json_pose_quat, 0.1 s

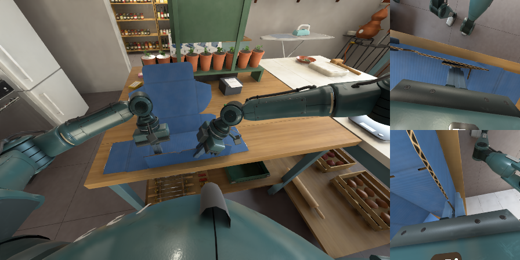R 389 32 54, -14 49 -86, -96 -28 0, 3. L 371 168 47, -21 -15 -97, -30 95 -8, 0. Base. Head 6 46. Camera 109 8 472, 69 7 -72, 10 -99 0
{"right": {"position": [0.389, 0.032, 0.054], "rotation": [0.159, -0.774, 0.577, 0.209], "gripper": 0.003}, "left": {"position": [0.371, 0.168, 0.047], "rotation": [0.116, 0.145, -0.981, 0.060], "gripper": 0.000}, "base": [0.000, 0.000, 0.000], "head": [0.104, 0.801]}

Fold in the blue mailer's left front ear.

{"right": {"position": [0.389, 0.032, 0.053], "rotation": [0.153, -0.775, 0.578, 0.207], "gripper": 0.000}, "left": {"position": [0.386, 0.192, 0.069], "rotation": [0.091, 0.147, -0.980, 0.101], "gripper": 0.017}}
